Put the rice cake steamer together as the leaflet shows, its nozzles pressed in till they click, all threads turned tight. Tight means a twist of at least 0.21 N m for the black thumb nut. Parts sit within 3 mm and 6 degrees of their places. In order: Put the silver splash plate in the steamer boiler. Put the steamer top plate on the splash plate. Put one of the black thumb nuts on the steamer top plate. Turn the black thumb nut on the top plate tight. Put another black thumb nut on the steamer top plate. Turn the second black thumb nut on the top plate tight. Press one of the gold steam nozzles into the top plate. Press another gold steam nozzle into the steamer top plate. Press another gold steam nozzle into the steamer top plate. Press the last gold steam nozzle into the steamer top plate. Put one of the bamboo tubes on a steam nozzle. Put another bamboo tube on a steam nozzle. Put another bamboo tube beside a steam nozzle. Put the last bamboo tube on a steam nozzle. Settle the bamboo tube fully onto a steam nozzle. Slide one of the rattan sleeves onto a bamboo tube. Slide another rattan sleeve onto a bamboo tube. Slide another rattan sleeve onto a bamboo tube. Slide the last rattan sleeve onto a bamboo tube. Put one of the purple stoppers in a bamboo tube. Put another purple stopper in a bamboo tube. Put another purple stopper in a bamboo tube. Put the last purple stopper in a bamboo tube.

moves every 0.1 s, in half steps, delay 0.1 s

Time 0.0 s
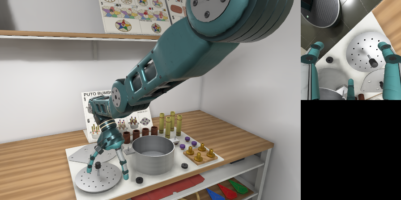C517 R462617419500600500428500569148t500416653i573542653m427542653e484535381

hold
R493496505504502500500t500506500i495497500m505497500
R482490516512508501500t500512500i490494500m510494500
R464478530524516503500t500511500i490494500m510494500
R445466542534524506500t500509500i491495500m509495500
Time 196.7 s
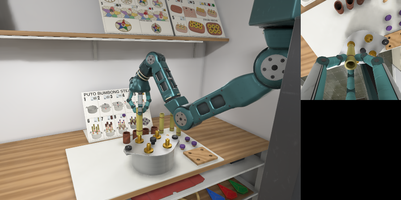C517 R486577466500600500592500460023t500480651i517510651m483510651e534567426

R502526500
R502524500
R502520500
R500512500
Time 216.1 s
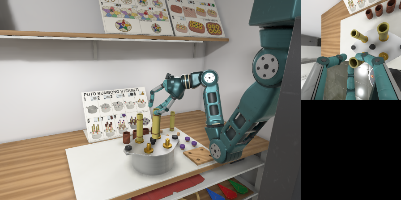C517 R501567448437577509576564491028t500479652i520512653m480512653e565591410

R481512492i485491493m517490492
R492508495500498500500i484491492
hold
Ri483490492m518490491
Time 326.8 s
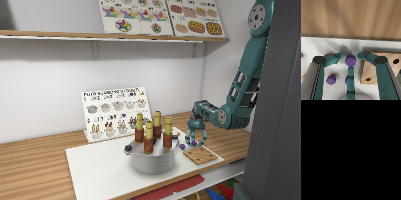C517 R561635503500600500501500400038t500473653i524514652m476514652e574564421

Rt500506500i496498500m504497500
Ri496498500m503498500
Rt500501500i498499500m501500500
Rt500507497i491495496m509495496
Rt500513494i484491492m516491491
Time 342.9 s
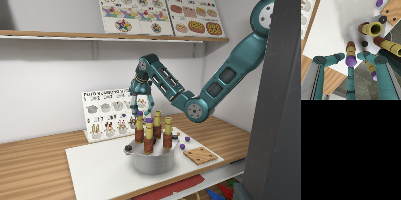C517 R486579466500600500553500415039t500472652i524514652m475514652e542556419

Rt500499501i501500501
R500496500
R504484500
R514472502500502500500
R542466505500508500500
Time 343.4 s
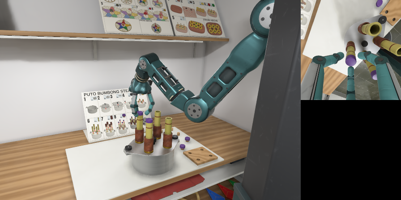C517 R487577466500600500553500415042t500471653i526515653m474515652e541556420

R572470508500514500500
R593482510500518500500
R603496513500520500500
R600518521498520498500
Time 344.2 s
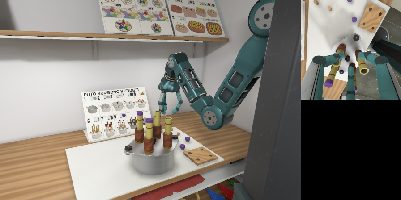C517 R521579474499600500530500405042t500471653i526515653m474515652e559563418

R560580543500516500500
R548586543502514500500
R541592547502514498500
R537594546502514498500
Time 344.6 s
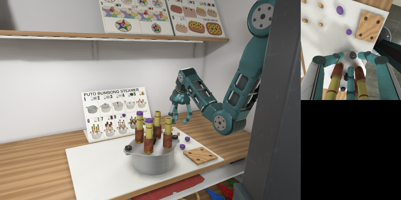C517 R535596483499600499518500402042t500471653i526515653m474515652e567566414

R535594544502512500500
R529594533502508500500
R519588524502506500500
R509568513
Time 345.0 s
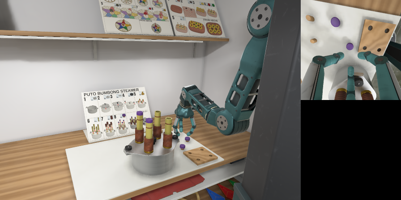C517 R542617492500600499509499400042t500471653i526515653m474515652e570566414

R502546504
R498524500
hold
R500500500
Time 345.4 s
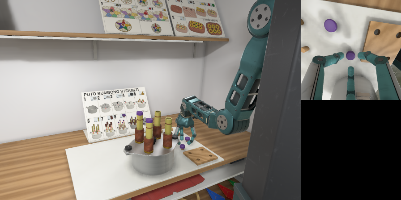C517 R544628493500600500508500400042t500471653i526515653m474515652e570566415

hold
hold
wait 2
R500506500
R500514502
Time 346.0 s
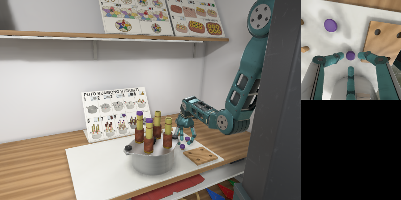C517 R544628493500600500508500400042t500471653i526515653m474515652e570566415

R498522502
R498528500
R500526500
R500518500
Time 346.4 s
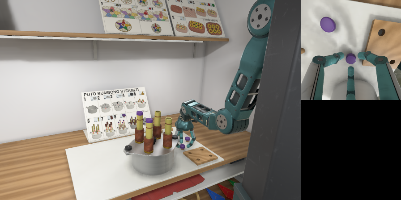C517 R543633493500600500508500400042t500471653i526515653m474515652e570566415

hold
R500502500
hold
Rt500506500i495497500m504498501
Rm509495501
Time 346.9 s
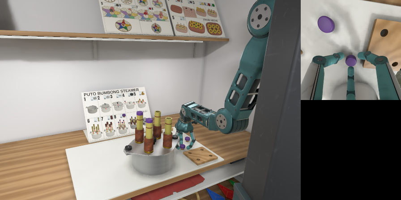C517 R543635494500600500508500400042t500471653i525515653m474515652e570566416

Rt500506499i495497499m508495500
Rt500505500i495497500
Rt500504499i495497498m504498498
Rt500510496i487493494m511494494
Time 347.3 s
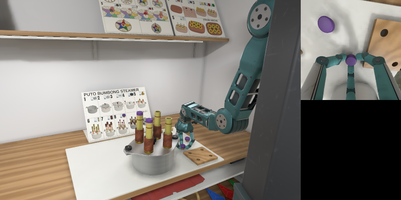C517 R543635494500600500508500400027t500478653i520511653m482510653e570566416

Rt500516492i480488488m519489488
Ri481489489m518490489
R498492500i482490491m517490491
R496476498t500510496i487493494m511493495
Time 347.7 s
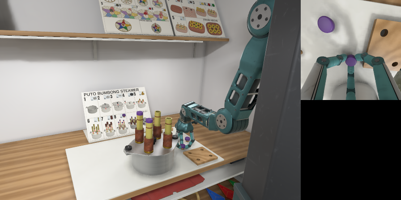C517 R543635494500600500508500400023t500480652i518510651m484509651e570566416

R490454495500498500500m512493494
R483430492500496500500
R477410489500494500500m512493494
R471404487500494500500t500512495i485492493m513492493
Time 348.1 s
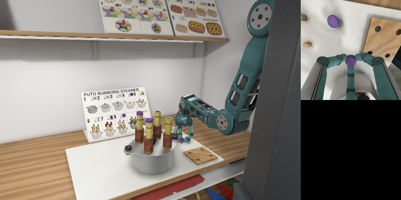C517 R541622492499600501510501401023t500480652i518510652m483510651e570566414

R469402487498494500500t500513494i484491492m515491492
R467400486498492500500t500514493i482490490m517490490
R465400486498492500500m516490491
R462404484498492500500i483490491
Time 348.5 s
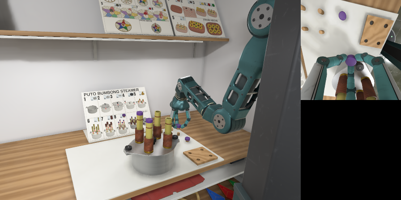C517 R534601489499600501515501401023t500480652i518510652m484509651e567565416

R456406481498490500500
R452408479498490498500
R446414476500488498500
R439424473500486500500
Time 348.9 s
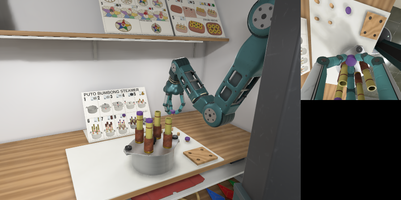C517 R524580485500600501522501403023t500480652i518510652m484509651e560562422

R435446471498486500500i482490490
R435468471498486500500t500512495i485492492m513492493
R448488476498488500500t500509496i488493494m511494495
R469502487500492502500
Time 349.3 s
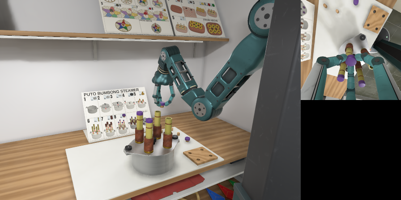C517 R510570478500600500533500406023t500480652i518510652m483510651e550557426

R487508495
hold
hold
hold
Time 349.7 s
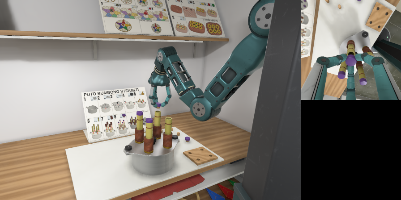C517 R507571477499600500535501406023t500480652i518510652m483510651e548557425

R500500500
hold
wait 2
R500502498
R498506496
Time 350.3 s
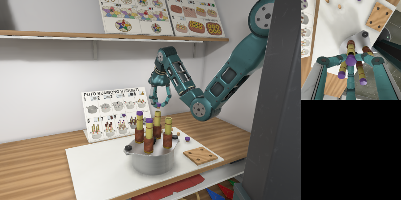C517 R508571477499600500535501406023t500480652i518510652m483510651e549557425

R498512496
R498516498
R500518500
R500518500
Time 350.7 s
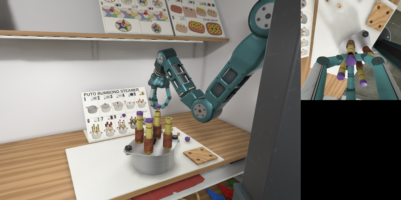C517 R507574477499600500535500406023t500480652i518510652m483510651e549558424

R502516500
R500514502
R500514502
R500512500
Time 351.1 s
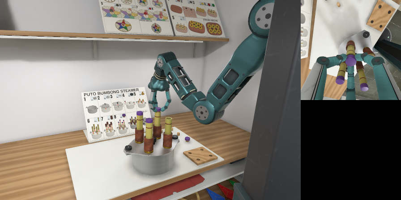C517 R507577477499600500535501406023t500480652i518510652m483510651e551559422

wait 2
Rt500508497i490495496m508494496
Rt500503499i496498499m503498499
Rt500499500i501500500m499500500
Rt500499500i501501500m499501500
Rt500498500i502501500m498501500
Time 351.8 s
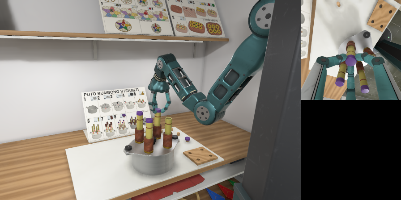C517 R507578477499600501535501406026t500478652i519511652m482510652e551560422

Rt500498500i502501500m498501500
Rt500494500i505503500m494503500
Rt500494500m494503500
hold
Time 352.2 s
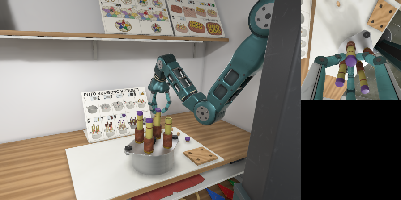C517 R507579477499600500535501406034t500474652i522513652m479512652e551560422

hold
hold
hold
R500496500
R500484500i501500500
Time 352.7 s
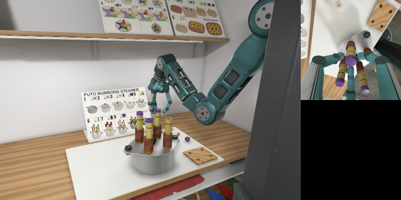C517 R507579477499600500535501406041t500471652i525514652m475514652e551560422

R502468502
R507454507500502500500
R517450514500504500500
R535472528498508498500
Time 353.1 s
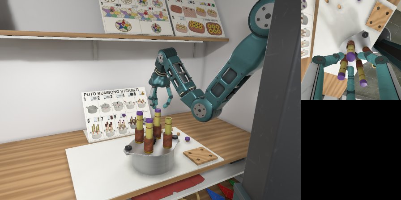C517 R508571478499600501534501406041t500471652i525515652m475514652e549558424

R552502544498512498500
R563526553500516500500
R568542556500518500500
R568554556500518500500
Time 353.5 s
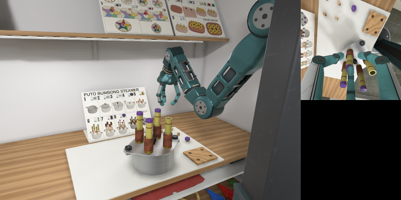C517 R520573487500600500524500403041t500471652i525515652m475514652e552557429

R563560553502516500500
R559566551502516500500
R559568549502516500500
R557570546502514500500
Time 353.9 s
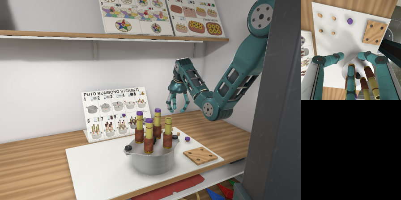C517 R534586499499600500512500401041t500471652i525515652m475514652e561559429

R555574546502514500500
R552578544502514498500
R548580541502512498500
R544582539502512500500
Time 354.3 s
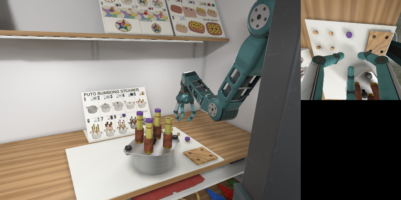C517 R546603509500600500501500400041t500471652i525515652m475514652e566560430

R540582535502512500500
R531580526502508500500
R520576518502504500500
R507560509
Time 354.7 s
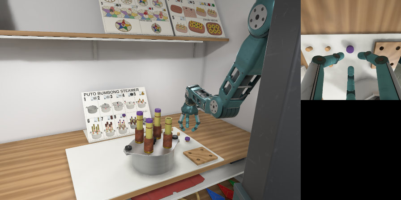C517 R554620515499600499494499400041t500471652i525515652m475514652e569559434

R500540502
R498518500
hold
hold
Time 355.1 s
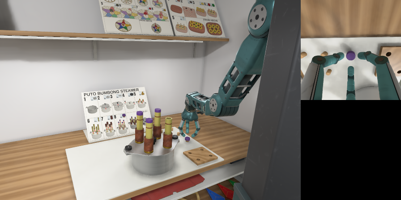C517 R554628516500600500494500400041t500471652i525515652m475514652e569558435

hold
hold
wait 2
R500506500
R500514500
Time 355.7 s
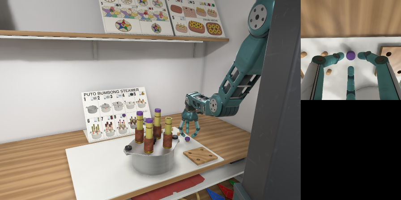C517 R554628516500600500494500400041t500471652i525515652m475514652e569558435

R500522502
R500528502
R500526500
R500518498
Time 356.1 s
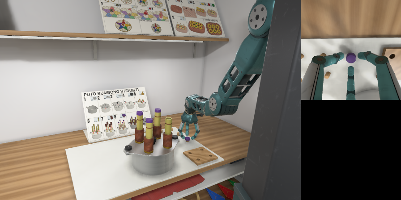C517 R554632516500600500494500400041t500471652i525515652m475514652e568557437

R500508500
hold
hold
Rt500502500i498499500m501499500
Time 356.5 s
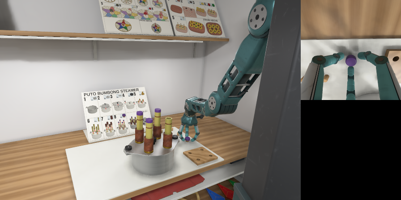C517 R554635516500600500494500400041t500471652i525515652m475514652e568556437

Rt500508500i493496500m506496500
Rt500502499i497498499m503498499
Rt500510496i486492494m514492494
Rt500502500i498499500m502499500
Ri499499502m501500502
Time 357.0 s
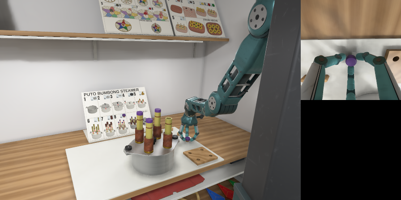C517 R554635516500600500494500400029t500477651i520511651m481511651e568556437

Rt500503499i494497498m505497498
Rt500514493i480489488m519489489
R500498498t500522487i471483479m528484479
R496486496i473485481m526485481
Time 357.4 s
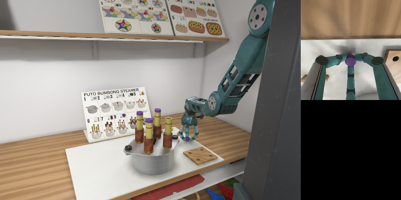C517 R554635516500600500494500400024t500479651i517510651m483510651e568556437

R493468489500498500500m526485481
R487446474500494500500m526485482
R478426459500492500500i473484481
R469416448500488500500
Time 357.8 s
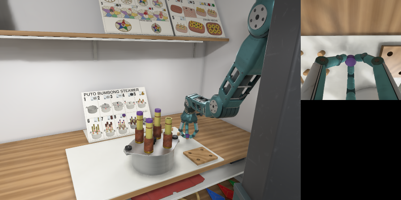C517 R553628513500600501496501400022t500480650i517510650m484509650e569559432

R466414442498486500500
R464414440498486500500
R464416440498486500500
R461420435498486500500
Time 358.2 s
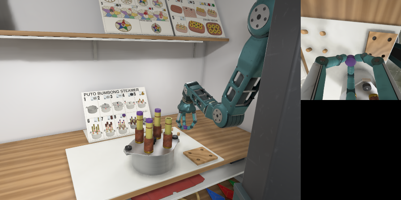C517 R546609501499600501505501400022t500480650i516510650m484509650e569564422

R459422431498484500500
R459424431498484500500
R457426429496484500500
R456428427496482500500
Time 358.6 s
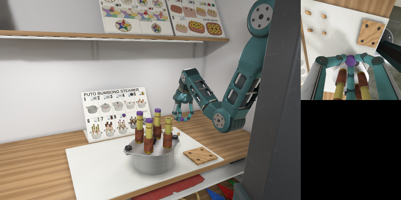C517 R537592487499600502517502401022t500480650i516510650m484509650e567565417

R454432427498482500500
R452438422498482500500
R452446420498482500500
R456458425498482500500
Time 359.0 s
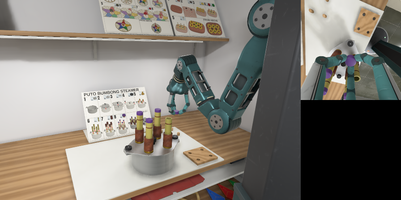C517 R527577470499600501530501405022t500480650i516510650m484509650e562565415

R463472438498486500500
R474488459498490500500
R486500478
hold
